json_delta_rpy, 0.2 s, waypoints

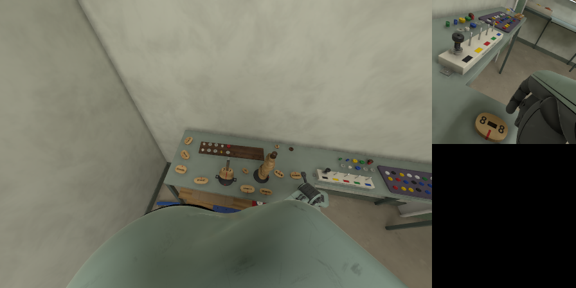R -62 -624 31, 16 -19 -97, -77 -64 -1, 34, tips 21 19 134, 21 93 136, 8 53 89, -13 49 80. Base. Head -40 54. Camera 87 -48 886, 46 -38 -81, -64 -77 0

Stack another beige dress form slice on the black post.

{"arm": {"position": {"x": 2.1, "y": -9.8, "z": -15.2}, "rotation": {"roll": -0.1, "pitch": 0.7, "yaw": 0.5}, "grip": 0.28, "thumb": {"thumb_x": 0.0, "thumb_y": 1.0, "thumb_z": 0.0}, "index": {"index_x": 0.0, "index_y": -1.0, "index_z": 0.0}, "middle": {"middle_x": 0.0, "middle_y": 0.0, "middle_z": 0.1}, "ring": {"ring_x": 0.0, "ring_y": -0.1, "ring_z": -0.4}}}
